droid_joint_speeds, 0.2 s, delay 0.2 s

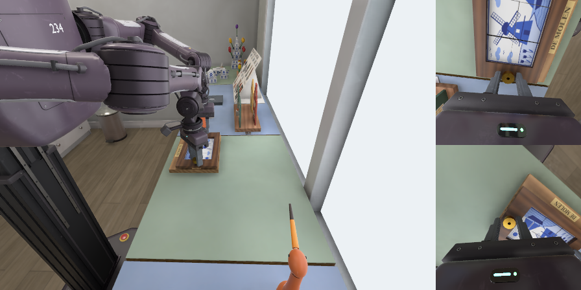R joints 82 -15 -105 73 -76 -4 141, 370 149 50, 0 0 -100, -62 78 0, 35. L joints 82 78 -105 113 -70 -10 -143, 369 361 51, 0 0 -100, -100 -6 0, 34. Torso joints 711. Base. Camera 494 -423 482, -6 84 -54, 100 5 -4

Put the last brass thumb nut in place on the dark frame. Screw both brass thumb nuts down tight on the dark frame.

[0.31, -0.10, -0.34, 0.10, 0.34, 0.36, -1.86, 0.70, -0.12, -0.01, 0.12, 0.00, -0.03, -0.05, 2.13, 0.63, 0.002, 0.000, 0.000, 0.00]
